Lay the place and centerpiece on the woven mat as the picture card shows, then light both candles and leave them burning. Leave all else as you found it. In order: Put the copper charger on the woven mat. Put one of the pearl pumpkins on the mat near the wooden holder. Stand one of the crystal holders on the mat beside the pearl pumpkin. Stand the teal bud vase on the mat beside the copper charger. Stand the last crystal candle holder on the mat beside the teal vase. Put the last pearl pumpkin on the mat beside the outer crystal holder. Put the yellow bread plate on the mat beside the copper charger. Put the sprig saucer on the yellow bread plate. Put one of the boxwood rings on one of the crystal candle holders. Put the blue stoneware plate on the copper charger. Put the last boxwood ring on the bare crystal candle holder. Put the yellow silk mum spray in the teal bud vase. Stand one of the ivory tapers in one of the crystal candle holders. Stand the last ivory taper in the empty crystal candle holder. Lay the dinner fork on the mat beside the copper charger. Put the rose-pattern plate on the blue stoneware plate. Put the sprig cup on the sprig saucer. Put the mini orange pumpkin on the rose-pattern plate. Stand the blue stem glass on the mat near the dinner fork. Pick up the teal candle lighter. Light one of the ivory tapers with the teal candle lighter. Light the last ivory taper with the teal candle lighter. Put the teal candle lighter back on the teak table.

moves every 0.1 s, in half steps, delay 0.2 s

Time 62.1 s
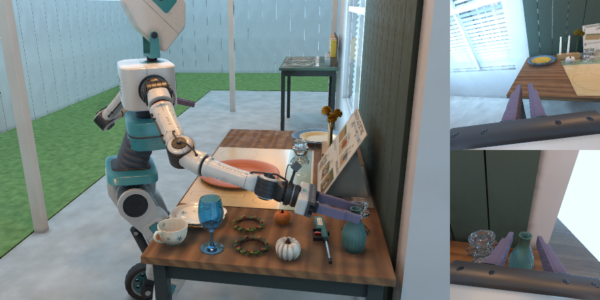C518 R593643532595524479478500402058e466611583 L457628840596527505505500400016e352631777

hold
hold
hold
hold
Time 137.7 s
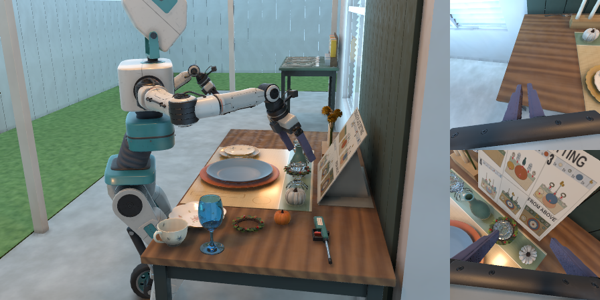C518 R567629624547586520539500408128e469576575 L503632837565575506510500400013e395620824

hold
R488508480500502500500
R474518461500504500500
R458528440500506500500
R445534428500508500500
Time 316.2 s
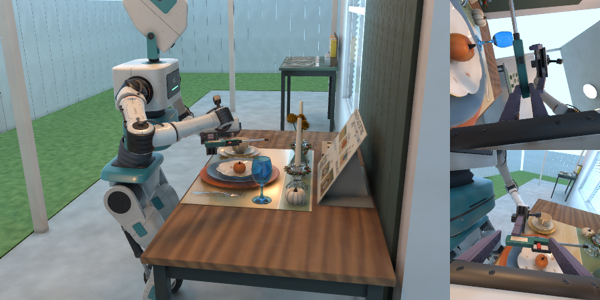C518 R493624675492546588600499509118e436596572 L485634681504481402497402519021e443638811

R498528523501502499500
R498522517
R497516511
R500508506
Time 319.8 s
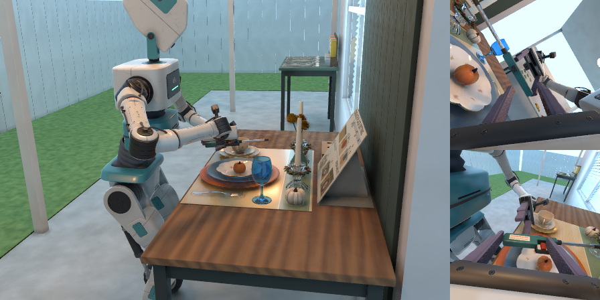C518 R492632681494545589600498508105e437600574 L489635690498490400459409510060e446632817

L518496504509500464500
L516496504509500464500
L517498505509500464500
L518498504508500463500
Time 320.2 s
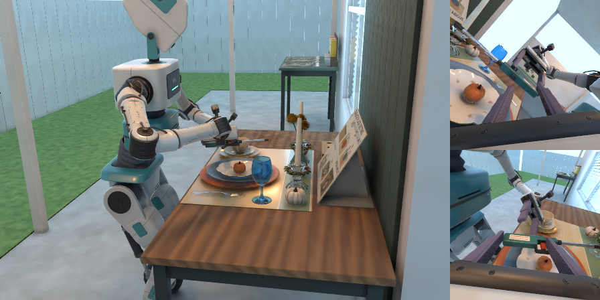C518 R492632681494545589600498508105e437600574 L493634691496498400435424504060e450630817

L518498504508500463500
L518496504509500464500
L518496504509500464500
L517496505508502463500
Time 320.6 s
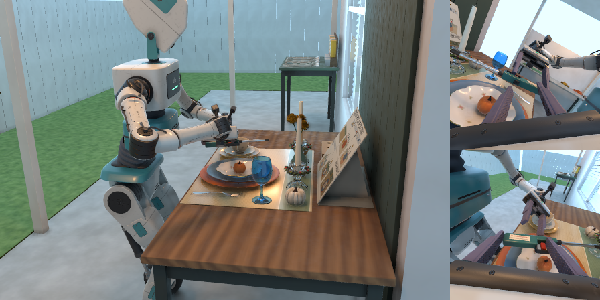C518 R492632681494545589600498508105e437600574 L497633692496506400417445500060e454628818

L519498507508502463500
L520498505509500464500
L520496505509500464500
L518496504509500464500
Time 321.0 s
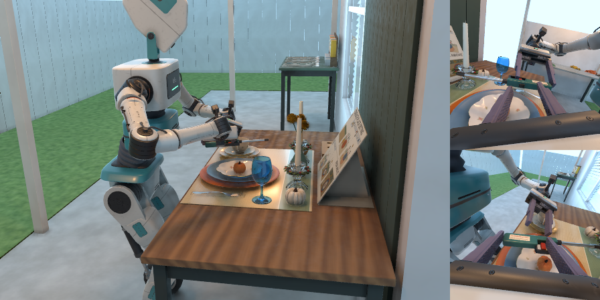C518 R492632681494545589600498508105e437600574 L501633693498514401405470498060e456626819

L518498501508500466500
L515498495506500470500
L511500488505500480500
L505502489501500490500
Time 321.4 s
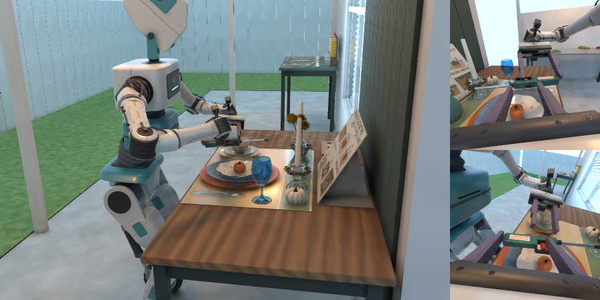C518 R492632681494545589600498508105e437600574 L505632693502520402400495497060e459624819

L503500494500500497500
hold
hold
hold
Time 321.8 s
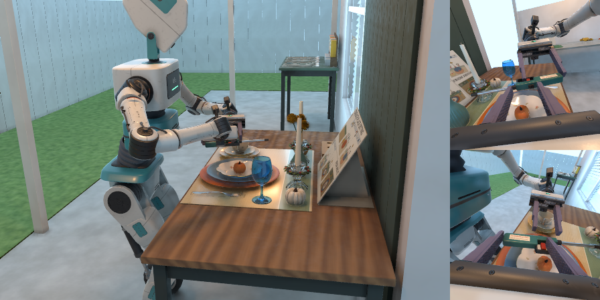C518 R492632681494545589600498508105e438600574 L506632691503521402400500497060e460624818

L501504490500500500495
L501506479
L502504477
L501502484
L505502491
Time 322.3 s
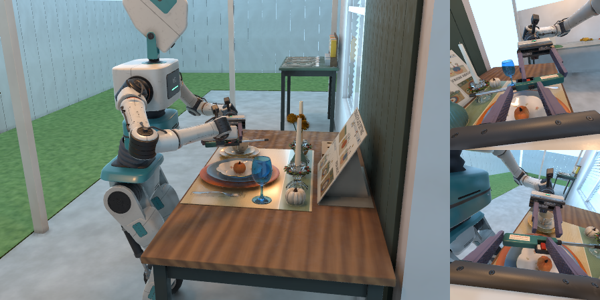C518 R492632681494545589600498508105e438600574 L506633688503521402400500497055e462626816

L507502496
L506502497
hold
hold
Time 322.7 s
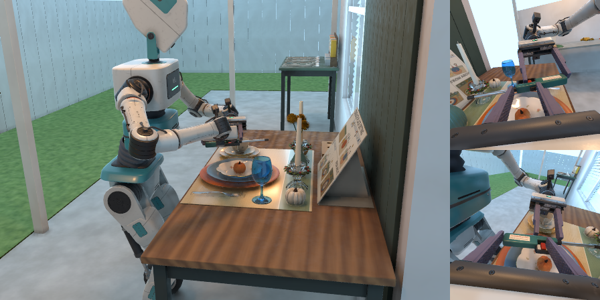C518 R492632681494546589600498508105e437600574 L507633687503521402400500497055e463627814

L501500501500500500478
hold
hold
hold
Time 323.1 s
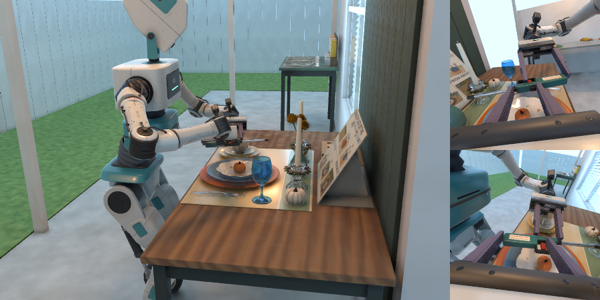C518 R492632681494546589600498508105e437600574 L507633687502521402400499497056e463627814

R503500500501500501490
R503500500501502501490 L494498497500500500494
R503500500500502500490
R504500498500502500490 L494498497
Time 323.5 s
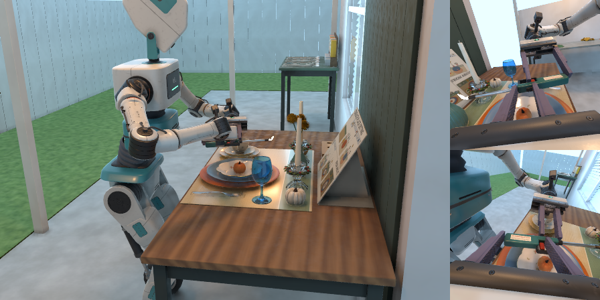C518 R491632681493545589600499509099e437600574 L508634687503521402400499496037e463627814

R506500500500502500490
R506500500500502500490
R506500500500502500490
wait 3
L501498499
L508498500
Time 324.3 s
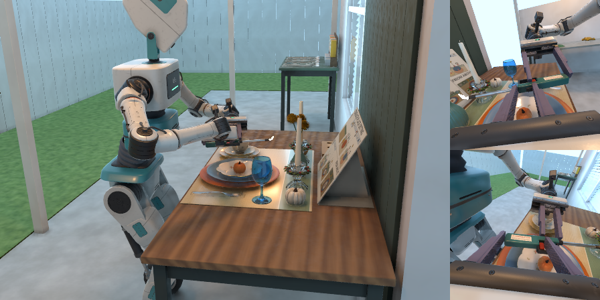C518 R491632681493545589600498509097e437600574 L508633687504521402400499496036e463627815

R503500500 L507498501
L504498501500500500510
L503500503500500500504
L503500503500500500511
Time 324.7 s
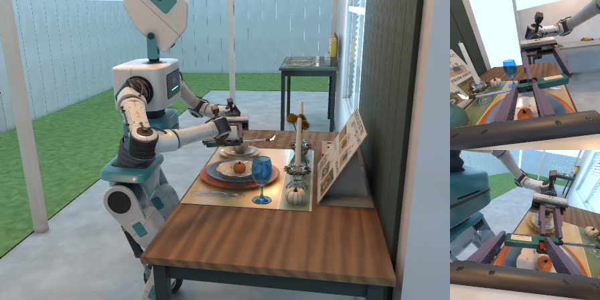C518 R492632681494545589600498507097e437600574 L509633687503521402400499497036e464627814

hold
hold
hold
L506500503500498500508
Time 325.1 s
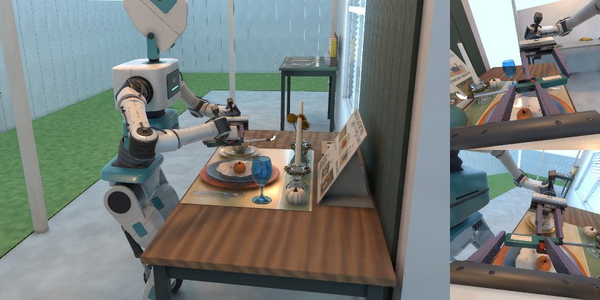C518 R492632681495545589600498506097e437600574 L509633687502521402400499498048e464627814

hold
L504500504
L502500504
L500500508
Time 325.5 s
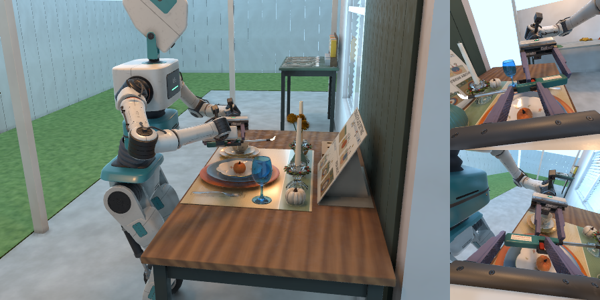C518 R492632681495545589600498507097e437600574 L509633687502521402400499498057e464627814

L499496521
L499494533
L497494535
L496494530
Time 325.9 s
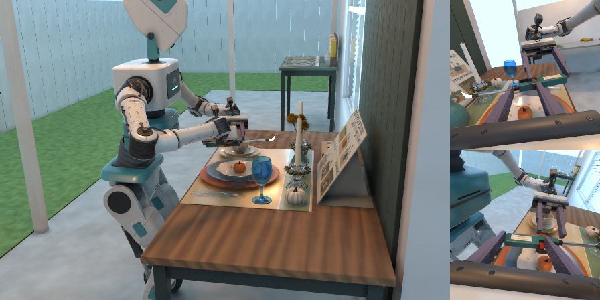C518 R491632681494545589600499508097e437600574 L509632691503521402400499497056e462625817

L500496517
hold
L500500500
hold
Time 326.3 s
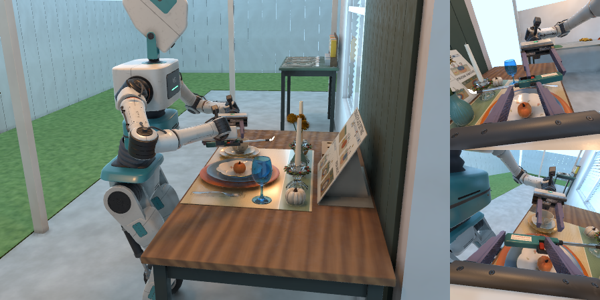C518 R492632681494545589600499508097e437600574 L509632695503521402400499497056e459623820

L503500503500498500500
L516496515500492500500
R501496501 L529490530500484500500
R509480508506498503500 L546482553499476499500
R517460517511498505500 L558476572499470499500
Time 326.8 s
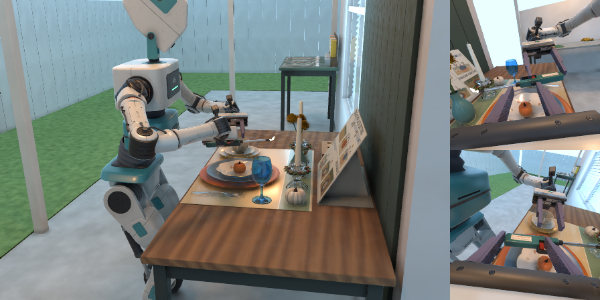C518 R492632681494545589600499508097e437600574 L511631698507521402400499493056e458621822

R529436528516498510500 L563476582500468500500
R539418534520498511500 L558476581500470500500
R542410537523498514500 L547480567500478500500
R543406539526498514500e556504528 L535486550500484500500
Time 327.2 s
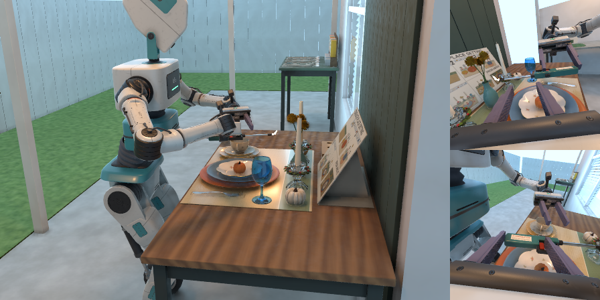C518 R496622685490536593600503509097e446603578 L523626714528521406404500471056e450611831

R543406539524498512500e557502533 L529488545500486500500
R545406537524498512500e556504537 L529486547499486499500
R543406536524498512500 L540482566499480499500
R542410534523498514500 L549478582500474500500
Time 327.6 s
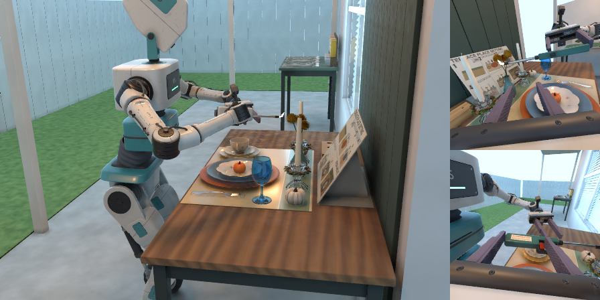C518 R506601694485518597598512513097e458603585 L531622725540521411409500459056e446605835

R535424530520500511500 L547474589500472500500
R530444523514500508500 L543476585500474500500
R530476515509500505500 L533482567500478500500
R531508511 L522488546499484499500
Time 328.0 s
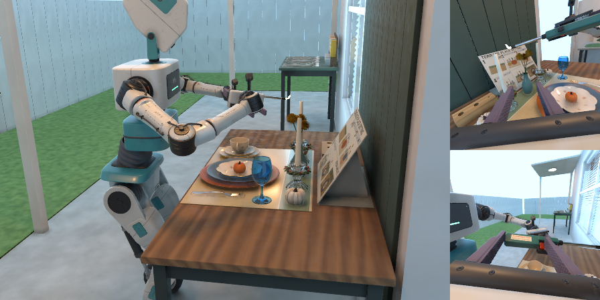C518 R514583701482502598597518517097e468603593 L540618743556521420418500443056e438598838

R536526509503502500500 L510494524
R538530509 L503498508500496500500
R536528506 L500500500
R528522505
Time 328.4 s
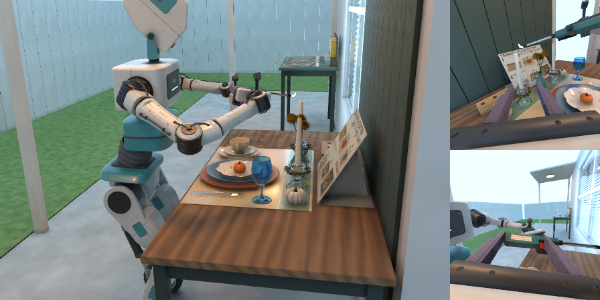C518 R521585703482498598597519518097e472605599 L544615752563520425424500435056e435598839

R516514504
hold
hold
hold
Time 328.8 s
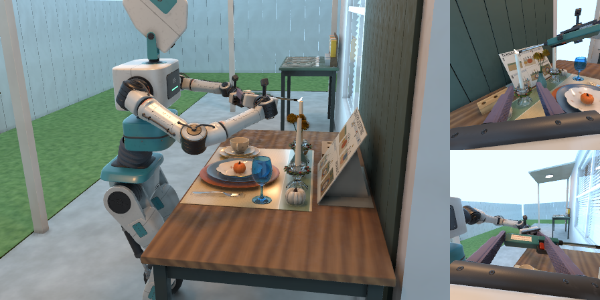C518 R526589705483498598597519517097e474606602 L544615752564520426424500435056e435597839

hold
hold
hold
hold
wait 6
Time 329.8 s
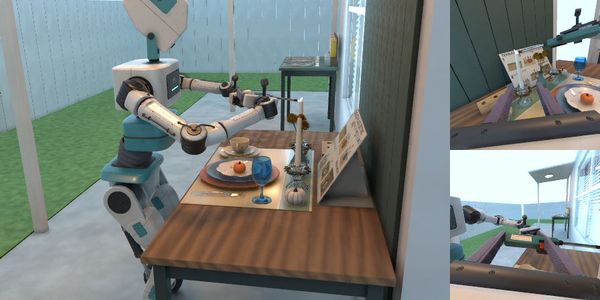C518 R526589704483498598597519517097e474606602 L544615752564520426424500435056e435597839

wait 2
R483488498
R462476494
R443464490
R433458483497502500500
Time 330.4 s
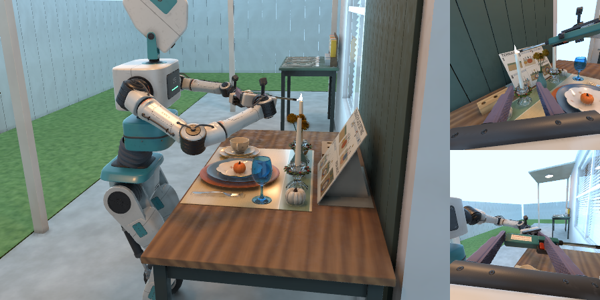C518 R522587704483498599597519517097e472606599 L544615752564520426424500435056e435597839

R443466467490508502500
R461480449483514503500e443454432
R470488433479518505500
R474490426476522505500
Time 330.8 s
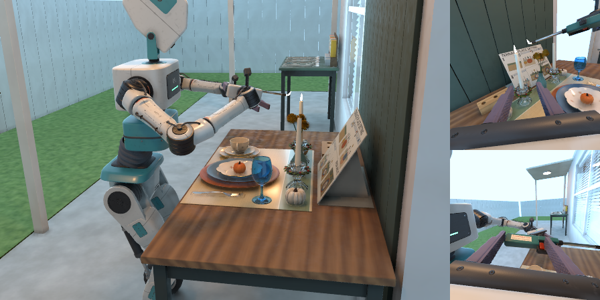C518 R511580697490506599597521509097e461600586 L544615752564520426424500435056e435597839

R474490423473522505500
R474490423473522505500
R474492423475522506500
R476492424476522505500
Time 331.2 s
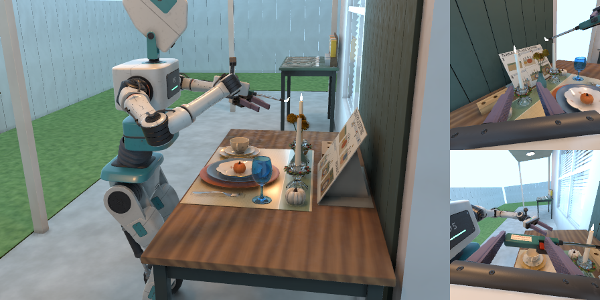C518 R505578680507525597596525487097e444587573 L544615752564520426424500435056e435597839

R481494433477518503500
R493500446483514503500
R515512464490508502500
R533522477
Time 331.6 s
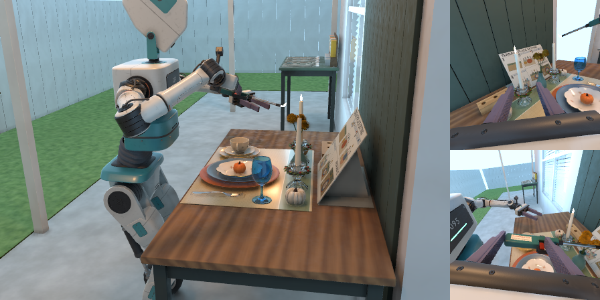C518 R501577665519540589592524469097e430580568 L544615752564520426424500435056e435597839

R542528485
R544528489500502500500
R538524489
R531518491
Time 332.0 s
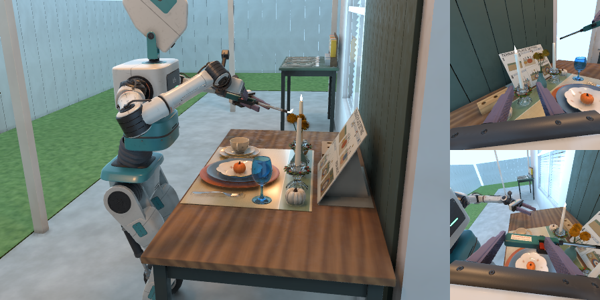C518 R510582661520542589592524468097e434582569 L544615752564520426424500435056e435597839

R517512494
hold
hold
R500498500
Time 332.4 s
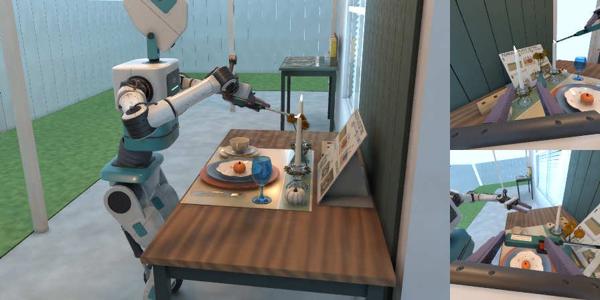C518 R514585660521542588591524467097e436583570 L544615752564520426424500435056e435597839

hold
hold
hold
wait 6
R501500499
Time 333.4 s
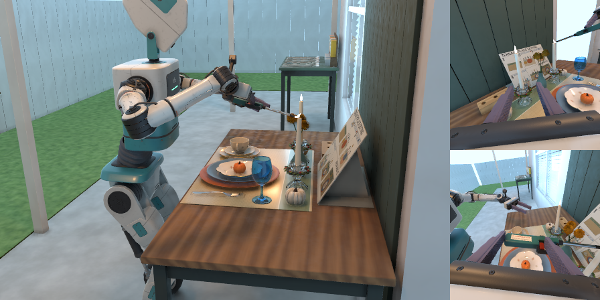C518 R514585660521542588591524467097e436583570 L544615752564520426424500435056e435597839

R503500500
R503500500
hold
hold
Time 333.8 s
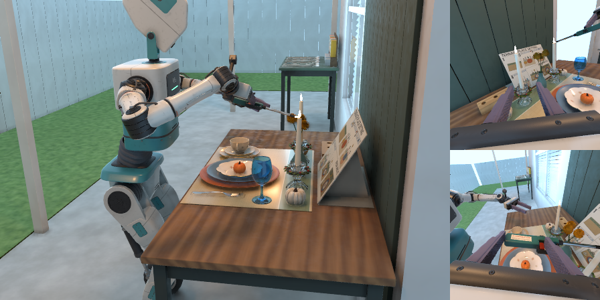C518 R514585660521542588591524467097e437583570 L544615752564520426424500435056e435597839

hold
hold
R479494508
R452490512
R425492512499498499500
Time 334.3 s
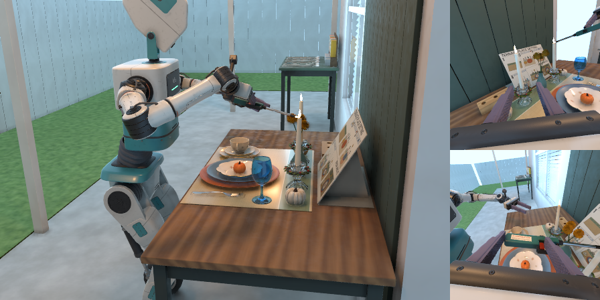C518 R513584660521542588591524467097e436583570 L544615752564520426424500435056e435597839

R407498505499494499500
R399512487499490499500
R402526467497488497500
R413538450496490496500
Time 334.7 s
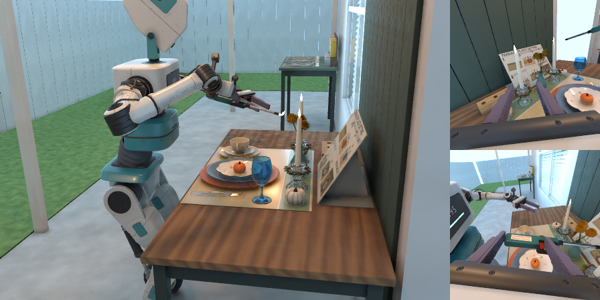C518 R494584661519543588593522469097e418578567 L544615752564520426424500435056e435597839

R428548437496492496500e391458518
R459558425497500494500e416472522
R492564415497510494500e440480520
R523566415496518496500e469484512
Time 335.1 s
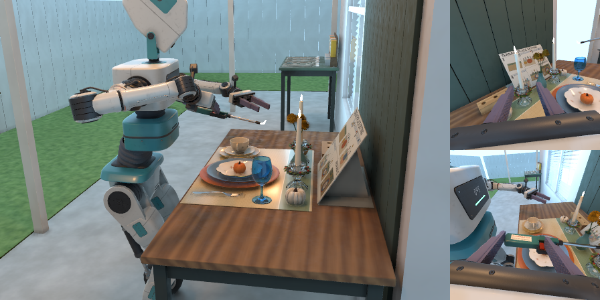C518 R479594647518544588594517472097e394569570 L544615752564520426424500435056e435597839

R542564418496522496500
R555560420496526496500
R560558419497528494500
R563558422497528494500
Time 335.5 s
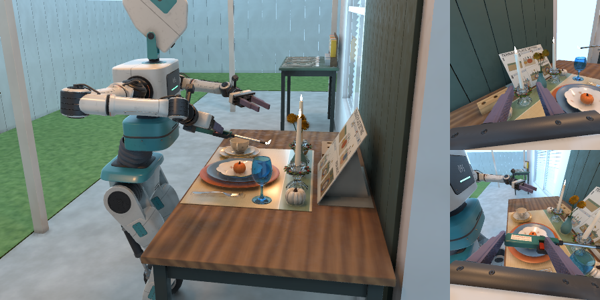C518 R487608629533545583589514457097e391567572 L544615752564520426424500435056e435597839

R562558424496528496500
R560556422496528496500
R562556421497528494500
R565558421497528494500
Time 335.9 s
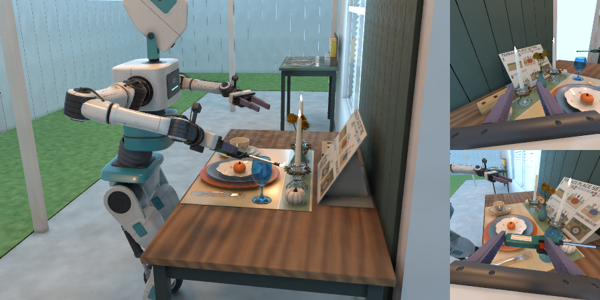C518 R501621612551545574579509440097e395569570 L544615752564520426424500435056e435597839

R565556424497530494500
R569552425497532494500
R575548428497534497500
R583544433497536497500
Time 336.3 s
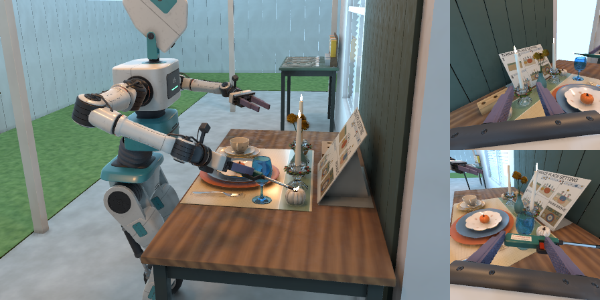C518 R516633595567543560564505424097e403574568 L544615752564520426424500435056e435597839

R588540440496538496500
R589534447497538497500
R591528451498538496500
R592522458498538496500
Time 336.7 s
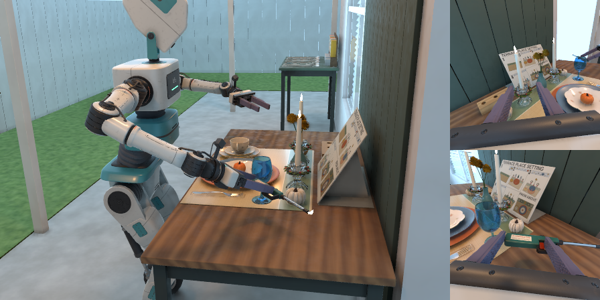C518 R534643582581543539542503409097e413580567 L544615752564520426424500435056e435597839

R592520461497540497500
R591516463497540497500
R590516464500538497500
R587516464500536497500
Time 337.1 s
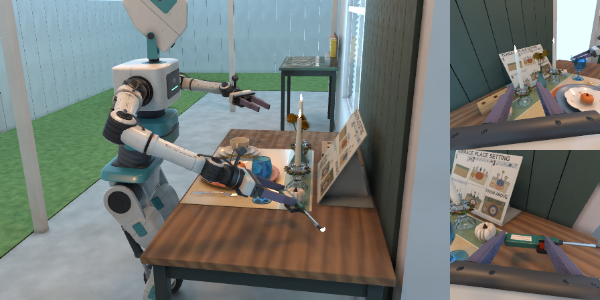C518 R554648573590542513514500401097e426588568 L544615752564520426424500435056e435597839

R581514467498534496500
R562508476497526497500
R539506485499518499500
R521498492501510499500
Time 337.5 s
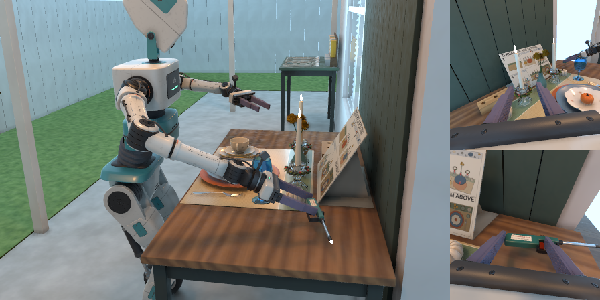C518 R571652566591540491491499400097e441594573 L544615752564520426424500435056e435597839

hold
hold
hold
hold
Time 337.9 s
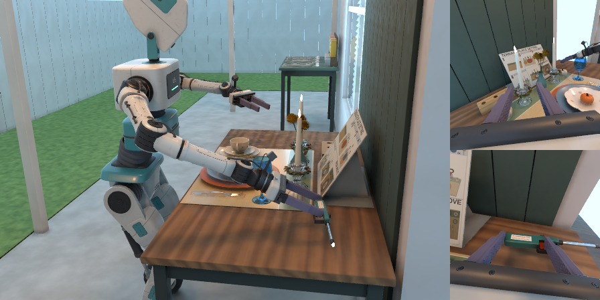C518 R573652565591540487486500401097e443595574 L544615752564520426424500435056e435597839

R499500501500500500508
R500502500
R500516500
R501532501
R501538501499500499508
R500540500
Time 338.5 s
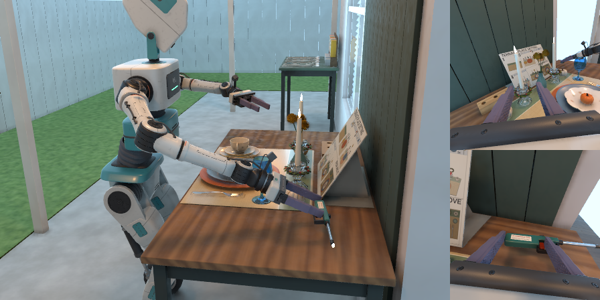C518 R573654565591540487486500401099e444598575 L544615752564520426424500435056e435597839

R499540499500500500508
R500538500
R500530500500500500508
R500520500
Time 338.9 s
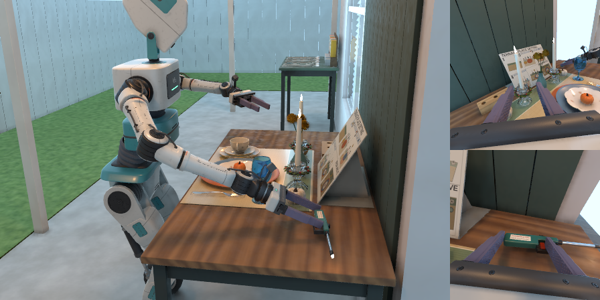C518 R573663565591540487486500401101e444606578 L544615752564520426424500435056e435597839

R500510500500500500508
R500502500
R499502499500500500508
hold
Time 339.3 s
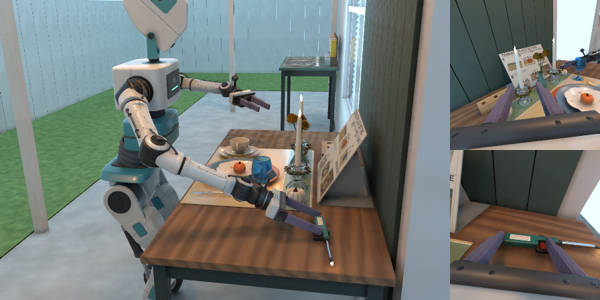C518 R573667565591540488486500401103e444609580 L544615752564520426424500435056e435597839

R500502500500500500508
hold
R500502500500500500508
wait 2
R500502500499500501512
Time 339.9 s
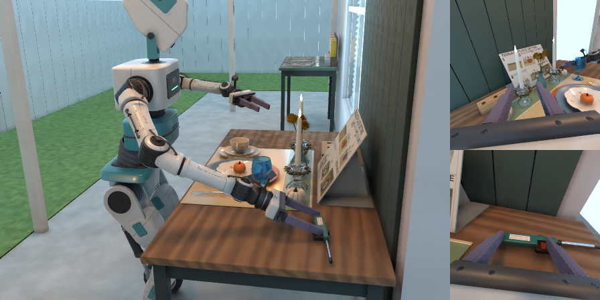C518 R573667565591539487486500401106e444609580 L544615752564520426424500435056e435597839

hold
hold
hold
R494482500
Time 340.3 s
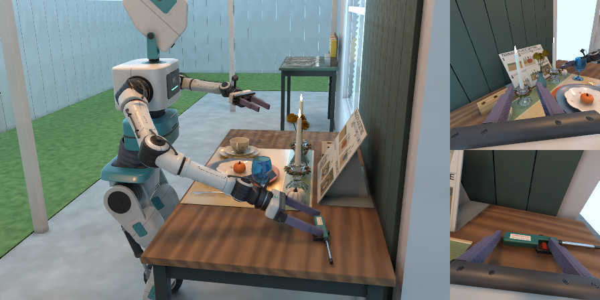C518 R573667565591540487487499401118e444609580 L544615752564520426424500435056e435597839

R487466502
R482458502
R479458505501496499500
R470462508501488499500
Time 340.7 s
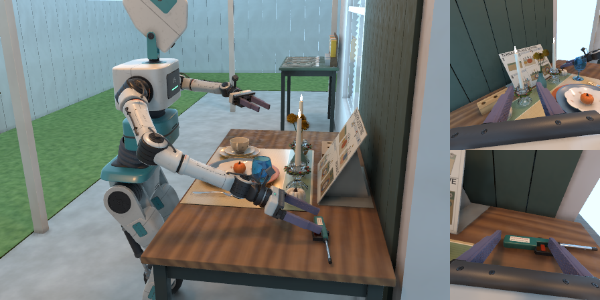C518 R572663565591540487486499401118e442605577 L544615752564520426424500435056e435597839

R462466511501480499500
R448464511501474499500
R434462514501470499500
R431458514500470497500
